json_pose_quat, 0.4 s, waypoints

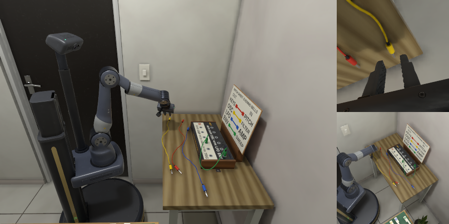R 534 70 76, 37 45 -81, -77 64 1, 27. Base. Camera 19 -983 696, 39 80 -46, 90 -43 3
{"arm": {"position": [0.534, 0.070, 0.076], "rotation": [0.274, -0.401, 0.864, 0.133], "gripper": 0.027}, "base": [0.000, 0.000, 0.000]}

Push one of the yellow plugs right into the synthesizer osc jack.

{"arm": {"position": [0.544, 0.076, 0.059], "rotation": [0.274, -0.403, 0.864, 0.129]}}
